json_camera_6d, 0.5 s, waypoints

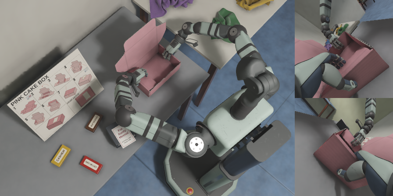R 127 -232 1775, -20 52 83, -72 50 -48, 4, tips 13 33 103, 19 48 104, 4 50 103, -10 52 101. L -32 -99 1684, 10 26 96, -63 76 -14, 58, tips 13 -4 104, 18 -74 105, 3 -75 106, -11 -74 102. Base. Camera 1585, 2 -38 -93
{"right": {"position": [0.127, -0.232, 1.775], "rotation": [0.668, 0.693, -0.273, -0.718, 0.503, -0.480], "gripper": 0.004, "thumb": [0.013, 0.033, 0.103], "index": [0.019, 0.048, 0.104], "middle": [0.004, 0.050, 0.103], "ring": [-0.010, 0.052, 0.101]}, "left": {"position": [-0.032, -0.099, 1.684], "rotation": [0.769, 0.594, -0.235, -0.632, 0.763, -0.140], "gripper": 0.058, "thumb": [0.013, -0.004, 0.104], "index": [0.018, -0.074, 0.105], "middle": [0.003, -0.075, 0.106], "ring": [-0.011, -0.074, 0.102]}, "base": [0.000, 0.000, 0.000]}

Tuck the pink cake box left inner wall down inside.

{"right": {"position": [0.127, -0.229, 1.780], "rotation": [0.665, 0.694, -0.276, -0.721, 0.501, -0.480], "gripper": 0.000, "thumb": [0.015, 0.052, 0.095], "index": [0.017, 0.033, 0.097], "middle": [0.004, 0.042, 0.098], "ring": [-0.009, 0.046, 0.098]}, "left": {"position": [-0.035, -0.091, 1.697], "rotation": [0.770, 0.592, -0.237, -0.637, 0.724, -0.263], "gripper": 0.045, "thumb": [0.012, -0.014, 0.104], "index": [0.018, -0.069, 0.105], "middle": [0.004, -0.073, 0.105], "ring": [-0.011, -0.070, 0.102]}, "base": [0.000, 0.000, 0.000]}
